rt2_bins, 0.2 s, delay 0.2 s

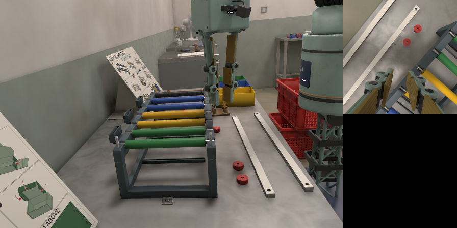R 557 604 179, 2 2 -100, 84 54 3, 32. Base. Camera 599 1302 372, 13 -94 -32, -99 -10 -9

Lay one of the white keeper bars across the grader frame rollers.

0 108 105 121 128 128 92 209 128 128 128
